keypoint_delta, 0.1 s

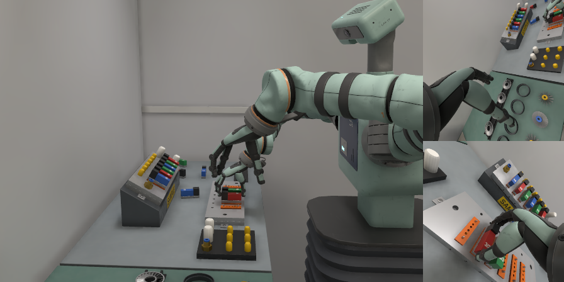R 65 486 1320, -1 100 1, -100 -1 9, 67, tips 12 -2 104, 17 78 105, 3 78 105. L 53 251 786, 0 100 0, 84 0 -55, 81, tips 13 10 103, 18 -89 104, 3 -90 105. Base. Camera 549, 0 22 97, 100 0 0

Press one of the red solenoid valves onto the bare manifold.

R500500500511499499491500501t500495500i500507500m500506500 L500500500 B500500500
